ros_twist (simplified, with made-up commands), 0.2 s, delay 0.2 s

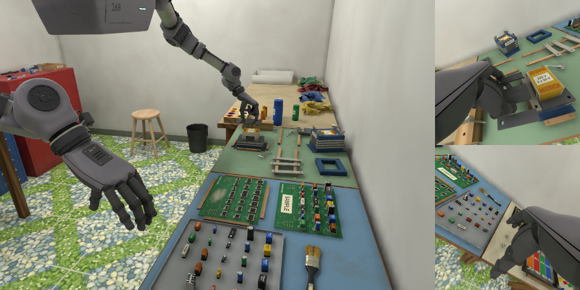R 219 -351 1000, 0 0 -100, 100 0 0, 96, tips 15 -12 123, 26 105 124, 5 106 125, -16 106 122, -40 102 103. L 302 582 872, 1 -27 -96, -99 -13 2, 19, tips 15 -24 124, 23 -70 125, 5 -45 63, -12 -43 56, -28 -40 51. Base. Camera 513 -723 1316, -25 88 -40, 96 27 -2

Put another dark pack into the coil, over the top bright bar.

right_twist: {linear: {x: 0.000, y: 0.000, z: 0.000}, angular: {x: 0.00, y: 0.00, z: 0.00}}
right_gripper: {position: 0.096}
right_thumb: {thumb_x: 0.000, thumb_y: 0.000, thumb_z: 0.000}
right_index: {index_x: 0.000, index_y: 0.000, index_z: 0.000}
right_middle: {middle_x: 0.000, middle_y: 0.000, middle_z: 0.000}
right_ring: {ring_x: 0.000, ring_y: 0.000, ring_z: 0.000}
right_little: {little_x: 0.000, little_y: 0.000, little_z: 0.000}
left_twist: {linear: {x: 0.053, y: -0.011, z: -0.052}, angular: {x: -0.02, y: 0.05, z: 0.14}}
left_gripper: {position: 0.004}
left_thumb: {thumb_x: 0.000, thumb_y: 0.000, thumb_z: 0.000}
left_index: {index_x: 0.000, index_y: 0.000, index_z: 0.000}
left_middle: {middle_x: 0.000, middle_y: 0.000, middle_z: 0.000}
left_ring: {ring_x: 0.000, ring_y: 0.000, ring_z: 0.000}
left_little: {little_x: 0.000, little_y: 0.000, little_z: 0.000}
cmd_vel: {linear: {x: 0.000, y: 0.000}, angular: {z: 0.00}}
